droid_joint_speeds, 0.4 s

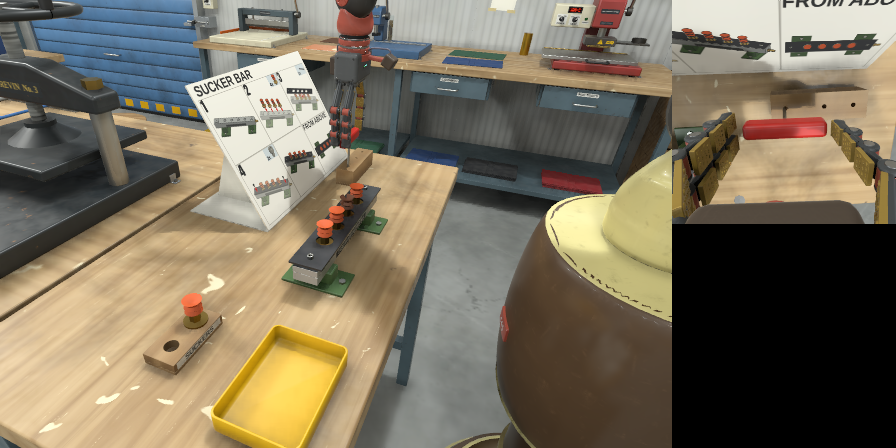R joints 33 24 21 88 -2 45 -23, 546 -344 127, 1 -3 -100, -16 -99 3, 102. Torso joints 252. Camera 368 554 445, 19 -83 -53, -97 -24 2

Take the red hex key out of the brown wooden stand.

[0.00, 0.03, 0.01, -0.01, 0.00, -0.03, 0.00, 0.42, 0.000]
